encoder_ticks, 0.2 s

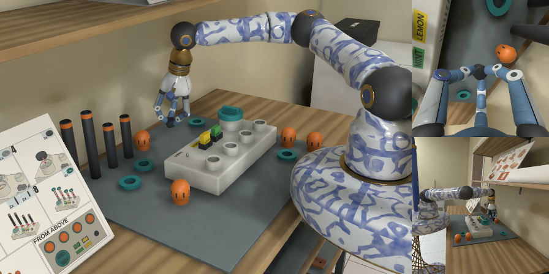R joints 45 79 86 87 -85 76 46, 640 -13 926, 22 4 -98, 97 -7 22, 20, tips 0 -19 145, 15 8 145, -14 11 145. Torso joints 558. Base. Camera -78 880 1433, 50 -74 -45, -84 -55 -2
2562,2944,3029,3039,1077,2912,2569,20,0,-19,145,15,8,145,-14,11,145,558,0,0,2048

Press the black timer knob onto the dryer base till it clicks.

2587,2933,3053,3165,1076,2905,2600,6,0,4,132,-12,-7,126,8,-12,126,558,0,0,2048
